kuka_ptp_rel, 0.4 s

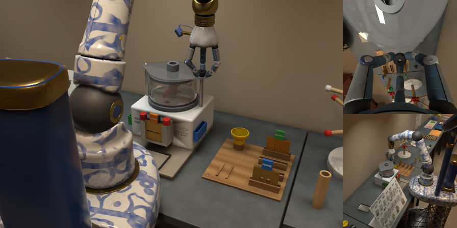R joints 14 20 -9 100 4 61 27, 475 -164 257, -1 0 -100, 62 -78 -1, 22, tips 0 -20 144, 17 9 144, -14 9 145. Torso joints 571. Base. Camera -509 -299 654, 85 21 -48, 23 -97 -2

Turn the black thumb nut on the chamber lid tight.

PTP_REL {A1 -1.06, A2 0.28, A3 -1.37, A4 -0.30, A5 0.57, A6 0.25, A7 7.09}
GRIP(6.5)
SET_index({index_x -1.3, index_y 1.9, index_z -1.0})
